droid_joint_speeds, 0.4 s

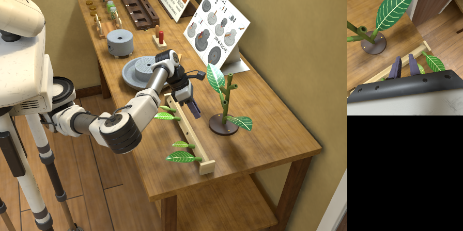R joints 61 112 -78 124 -97 93 76, 711 -31 174, 42 -30 -85, -25 -94 21, 20. Torso joints 548. Base. Camera 416 -1002 1088, 16 72 -68, 98 -21 1

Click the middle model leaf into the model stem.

[0.38, -0.12, -0.01, 0.18, -0.12, -0.23, -0.89, 0.81, 0.000, 0.000, 0.000, 0.000]
